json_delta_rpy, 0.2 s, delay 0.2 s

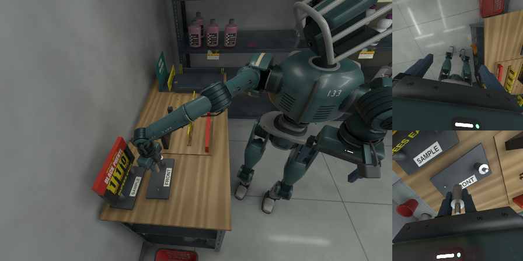R 531 -476 148, -1 -1 -100, -99 -14 1, 24. L 409 79 419, 0 0 -100, 0 -100 0, 110. Base. Camera 772 -80 863, -54 -36 -76, -50 87 -5

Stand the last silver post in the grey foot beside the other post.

{"right": {"position": {"x": 9.9, "y": 5.8, "z": -26.1}, "rotation": {"roll": 0.1, "pitch": 0.0, "yaw": 0.2}, "grip": 0.00}}
